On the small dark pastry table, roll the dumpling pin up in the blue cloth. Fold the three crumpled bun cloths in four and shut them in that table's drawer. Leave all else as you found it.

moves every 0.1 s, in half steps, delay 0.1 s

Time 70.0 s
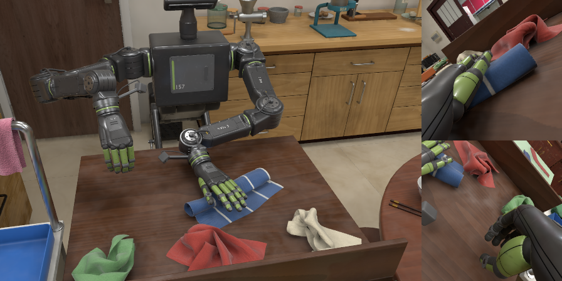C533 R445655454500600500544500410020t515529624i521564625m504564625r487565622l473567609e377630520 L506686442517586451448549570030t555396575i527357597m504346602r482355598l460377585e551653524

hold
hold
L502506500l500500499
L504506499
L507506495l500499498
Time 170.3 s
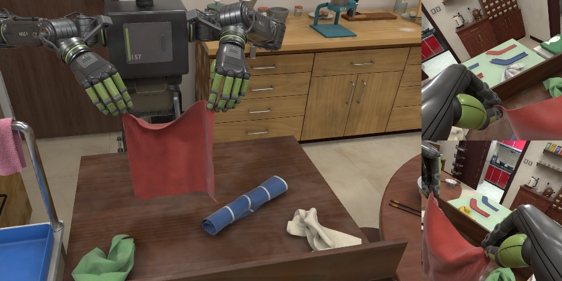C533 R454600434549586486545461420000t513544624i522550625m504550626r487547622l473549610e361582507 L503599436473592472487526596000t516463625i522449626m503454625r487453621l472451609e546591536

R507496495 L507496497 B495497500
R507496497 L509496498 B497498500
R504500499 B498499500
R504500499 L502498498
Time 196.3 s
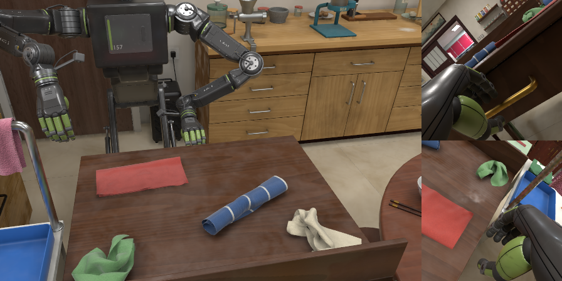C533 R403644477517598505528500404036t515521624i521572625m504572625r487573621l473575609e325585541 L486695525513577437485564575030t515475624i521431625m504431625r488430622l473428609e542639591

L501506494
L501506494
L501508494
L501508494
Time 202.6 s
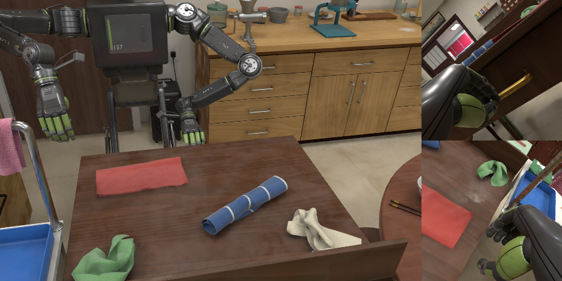C533 R403644477517598505528500404036t515521624i521572625m504572625r487573621l473575609e325585541 L486698527513577437485564575000t515453622i522441626m504441625r488441621l472442609e541641592

L499500504494500499500i499507500m500505500r500504500
L494502507488500498500m500505500r500504500
L492504511484500497500m500505500r500504500
L491504513482500496500t502491497i499508497m500502499
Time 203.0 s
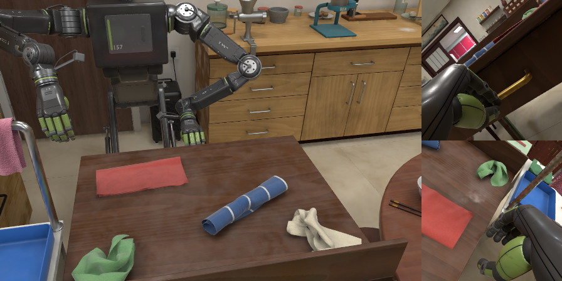C533 R403644477517598505528500404036t515521624i521572625m504572625r487573621l473575609e325585541 L485698528513574434485567573000t514458624i521447627m504447625r488447621l472447609e540643592

L492504511482500496500t503476490i499514494m500505497
L492504511482500496500t502484494i499508496m500502498
L492504511482500496500t502496498i500501499m500499500e483518494
L492502511482500496500t502499500i499500500
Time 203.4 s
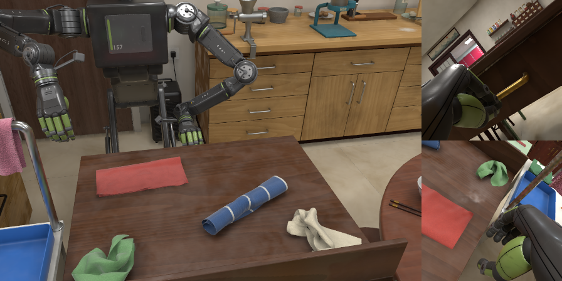C533 R403644477517598505528500404036t515521624i521572625m504572625r487573621l473575609e325585541 L484699530515565425487576563000t513456623i522451625m504449624r488449622l472447609e537648593

L494502507486502497500t501498499i500502499
L497502505i500503499m500501500
L500498502t501497499
hold
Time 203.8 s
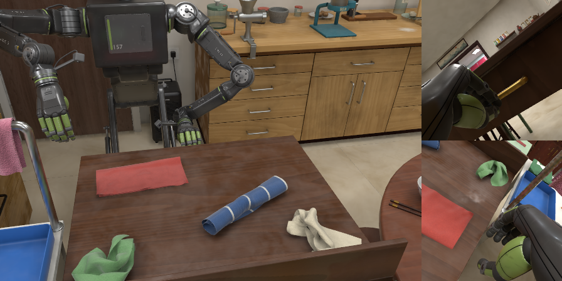C533 R403644477517598505528500404036t515521624i521572625m504572625r487573621l473575609e325585541 L482700531516557419489582556000t514456623i522448626m504447625r488449622l472447609e535650592

Lt501500500i500502500
Lt503494498i500496501m500499500
Lt526486494i503472503m499482506r498492503l499498501
Lt542473483i505438494m498447506r496466505l495489502
Lt543463469i507425478m500418489r495436496l487461497
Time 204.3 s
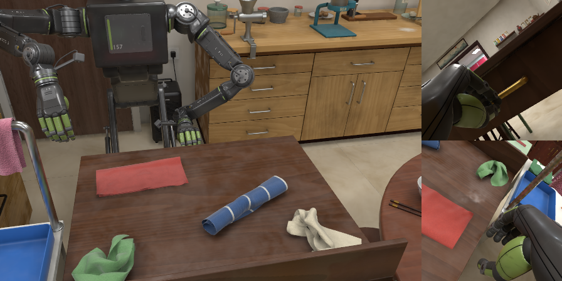C533 R403644477517598505528500404036t515521624i521572625m504572625r487573621l473575609e325585541 L482700531516557420489582556000t521452622i523439628m504443627r488447622l472447609e535650592

Lt521458461i502442472m502428477r496423477l488442484
Lt502464464i499470478m502457476r499443472l493450479
Lt491479481r501478486l499472482
Lt493491493i499501500m500493493r501494495l501492493
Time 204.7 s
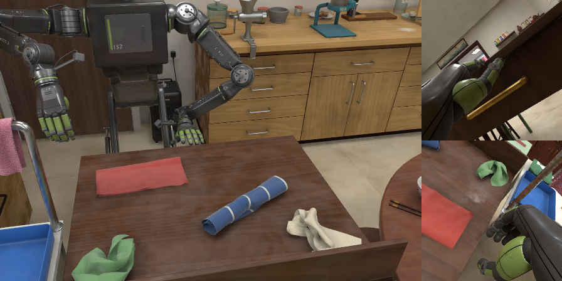C533 R403644477517598505528500404036t515521624i521572625m504572625r487573621l473575609e325585541 L482700531516557419489582556031t564405581i527362604m504357612r482365607l459391598e535650592

Lt498498499i498518510m500508505r501504504l501496496
Lt504504503i497542511m501534513r502522510l502508504
Lt502504504i497549501m501551507r503545510l505528509
Lt507506503i498537493m501547496r503548501l507540504
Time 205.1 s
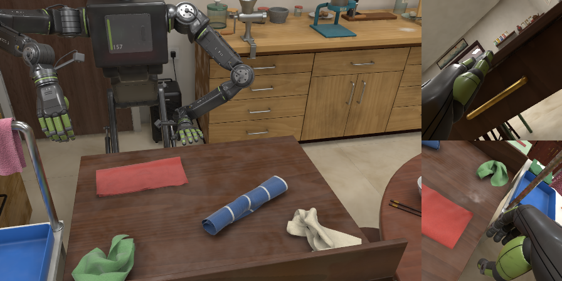C533 R403644477517598505528500404036t515521624i521572625m504572625r487573621l473575609e325585541 L482700531516557420489582556009t558398575i525381612m504365615r484368609l460383591e535650592

Li500518493m500529492r502534493l506535495
Lt505503501m500513496l503521493
Lt501502502i500502499m500505499
Lr500503498l501504499
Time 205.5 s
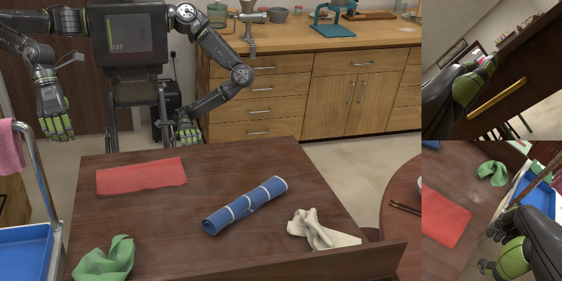C533 R403644477517598505528500404036t515521624i521572625m504572625r487573621l473575609e325585541 L482700531516557420489582556000t564403578i523419605m505414612r487419608l467428592e535650592

hold
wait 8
Ll499501501
Ll500505503
Ll502505503
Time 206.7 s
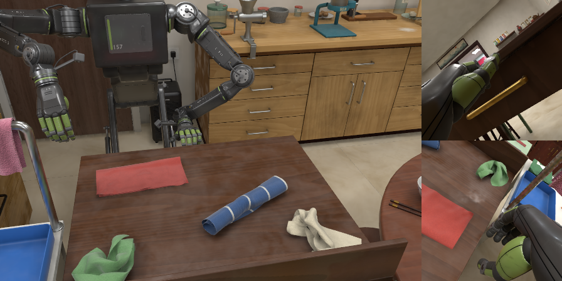C533 R403644477517598505528500404036t515521624i521572625m504572625r487573621l473575609e325585541 L482700531516557420489582556000t564404580i523419605m505415611r487421606l468432591e535650592

Ll502505503
Ll502505502
Ll501505502
Ll501505502
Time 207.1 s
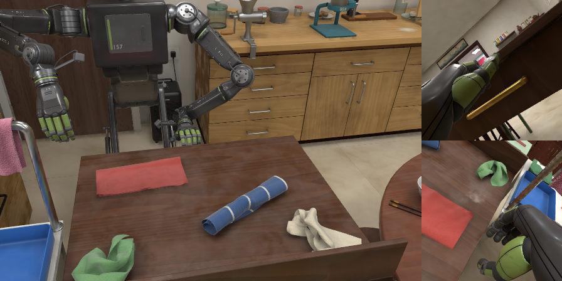C533 R403644477517598505528500404036t515521624i521572625m504572625r487573621l473575609e325585541 L482700531516557420489582556000t564404580i523419605m505415611r487421606l470438596e535650592

Ll501505502
Ll501504502
Ll500501502
Ll500499503
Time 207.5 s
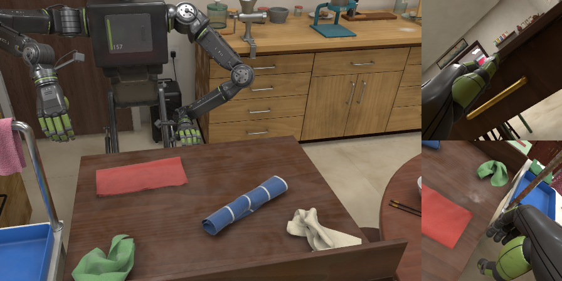C533 R403644477517598505528500404036t515521624i521572625m504572625r487573621l473575609e325585541 L482700531516557420489582556000t564404580i523419605m505415611r487421606l472444598e535650592

Ll499498503
Ll499497503
Ll499497503
L500498498l500497503
L501498494l500496502
L502498492l500496502
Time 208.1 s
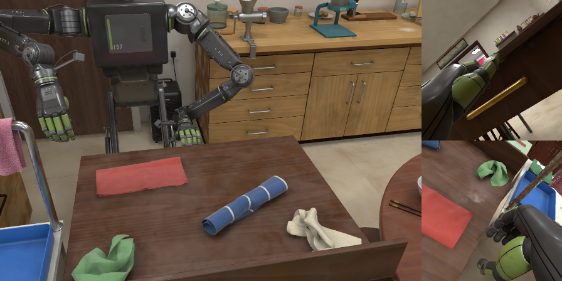C533 R403644477517598505528500404036t515521624i521572625m504572625r487573621l473575609e325585541 L482700531516557420489582556000t564404580i523419605m505415611r487421606l471440604e535650592

L502498490l499496502
L502498490l499497502
L502496490l499497502
L504498491500498500500l500496502
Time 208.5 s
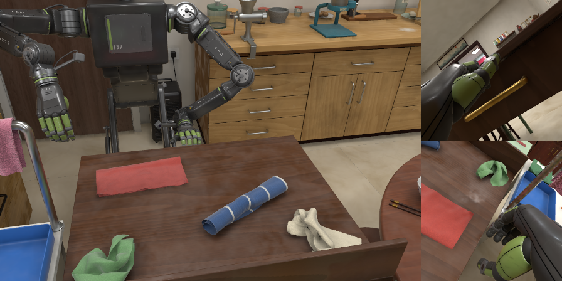C533 R403644477517598505528500404036t515521624i521572625m504572625r487573621l473575609e325585541 L483700528516557419489582556000t564404580i523419605m505415611r487421606l470435607e535650591

L504498491l500496501
L502498490l500495501
L502498490l499496501
L502498490l499497501
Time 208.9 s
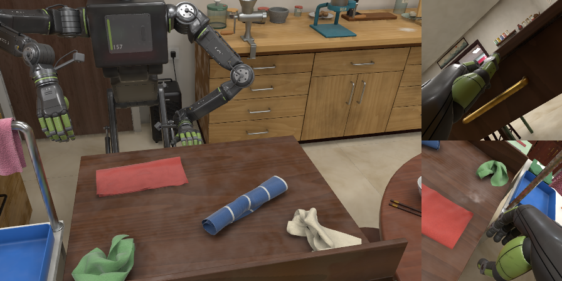C533 R403644477517598505528500404036t515521624i521572625m504572625r487573621l473575609e325585541 L483699526516557420489582556000t564404580i523419605m505415611r487421606l470430609e534650591

L502498490l499497501
L502498490l500496501
L504498491l500496500
L504496491l499495500
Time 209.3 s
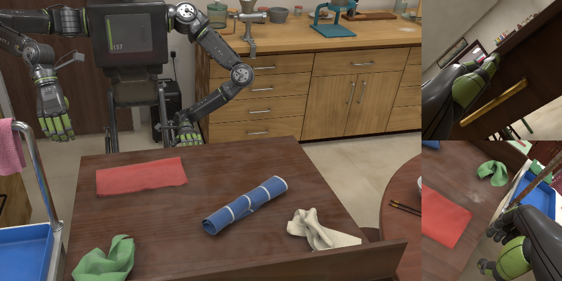C533 R403644477517598505528500404036t515521624i521572625m504572625r487573621l473575609e325585541 L484699523516557420489582556000t564404580i523419605m505415611r487421606l469424610e534649590

L502496490l499495500
L502498490
L502498490l500497500e498496489
L502498490l499496500
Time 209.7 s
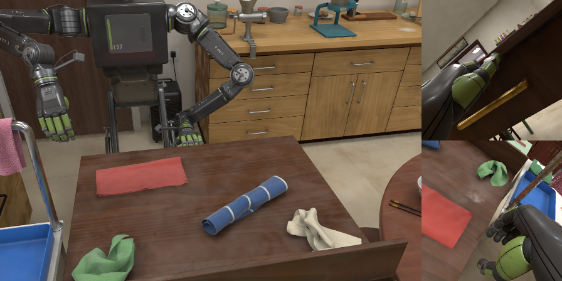C533 R403644477517598505528500404036t515521624i521572625m504572625r487573621l473575609e325585541 L484699521516557420489582556000t564404580i523419605m505415611r487421606l468418610e534649589

L502498492l499496499
L501498496l499496499
hold
L500498500
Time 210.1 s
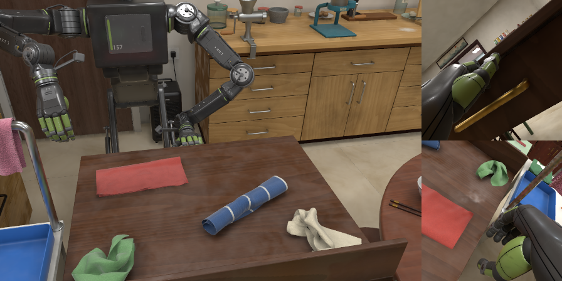C533 R403644477517598505528500404036t515521624i521572625m504572625r487573621l473575609e325585541 L485699519516557420489582556000t564404580i523419605m505415611r487421606l467415610e534648588

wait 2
L500500502
L500506502
L502510502
L500510502
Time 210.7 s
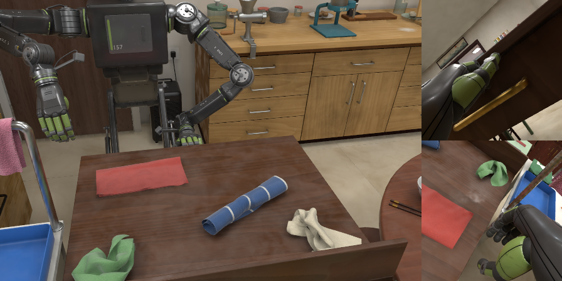C533 R403644477517598505528500404036t515521624i521572625m504572625r487573621l473575609e325585541 L485700519516557420489582556000t564404580i523419605m505416611r487421606l467414610e534649588

L499508504
L500510502
L502510502
L500510502
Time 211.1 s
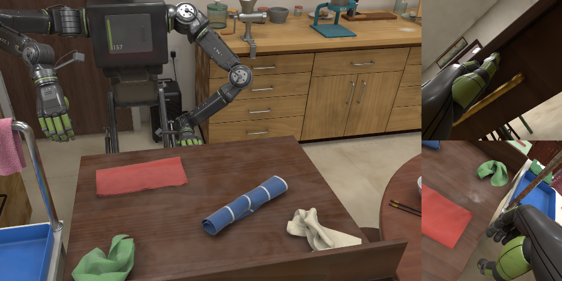C533 R403644477517598505528500404036t515521624i521572625m504572625r487573621l473575609e325585541 L485703519516557420489582556000t564404580i523419605m505416611r487421606l467414610e533650588

L500508502
L500508502
L500510502
L500510502
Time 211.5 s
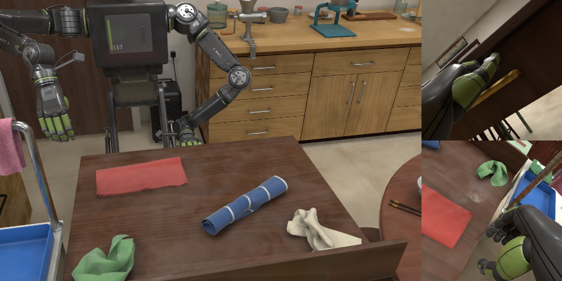C533 R403644477517598505528500404036t515521624i521572625m504572625r487573621l473575609e325585541 L485705519516557420489582556000t564404580i523419605m505416611r487421606l467414610e532651588

L500510500
L500510500
L500512502l499494498
L502512502l499494498
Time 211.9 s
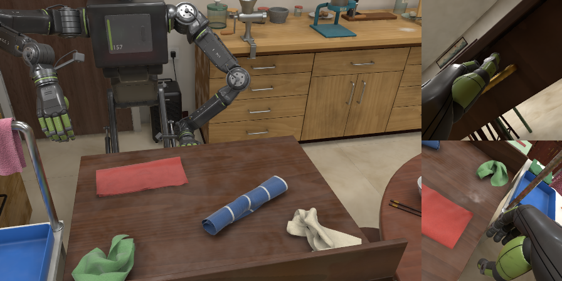C533 R403644477517598505528500404036t515521624i521572625m504572625r487573621l473575609e325585541 L485707519517557419489582556000t564404580i523419605m505416611r487421606l467412610e531653588

L502514502l500494498e495502495
L502512502l499495498
L502508500l499499499
hold
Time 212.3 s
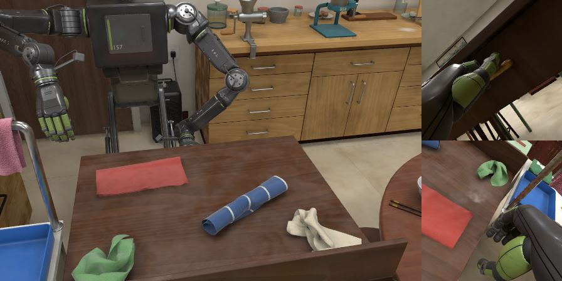C533 R403644477517598505528500404036t515521624i521572625m504572625r487573621l473575609e325585541 L485709519517557420489582556000t564404580i523419605m505416611r487421606l466403606e529653588

Ll500502501
L500500502l499500500
hold
L499500504l500502500
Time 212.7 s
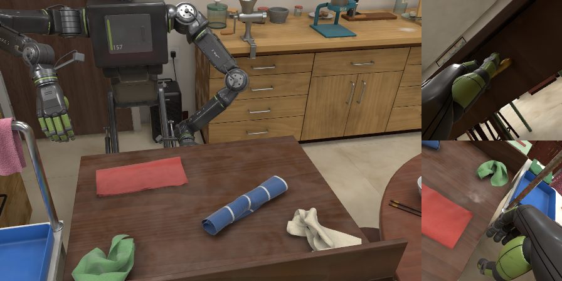C533 R403644477517598505528500404036t515521624i521572625m504572625r487573621l473575609e325585541 L485710519517557420489582556000t564404580i523419605m505416611r487421606l466401605e529654588

L501502506
L498504508
L498504512
L497502514
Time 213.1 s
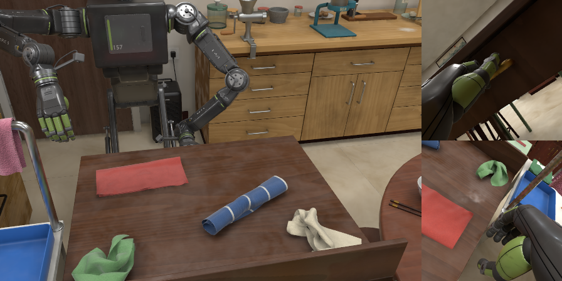C533 R403644477517598505528500404036t515521624i521572625m504572625r487573621l473575609e325585541 L485709519517557420489582556000t564404580i523419605m505416611r487421606l466402605e530653588

L497504516
L496504518500500502500
L496504520
L496502520
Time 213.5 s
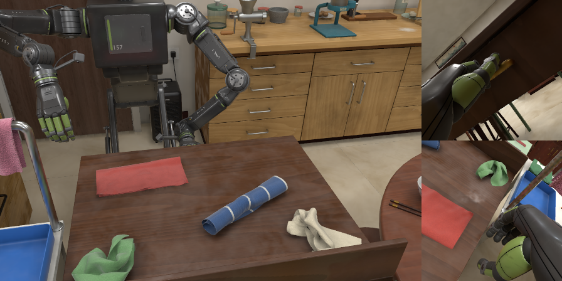C533 R403644477517598505528500404036t515521624i521572625m504572625r487573621l473575609e325585541 L484709521516558420490582557000t564404580i523419605m505416611r487421606l466402605e530653589

L496502520
L496504518
L496504518
L496504520
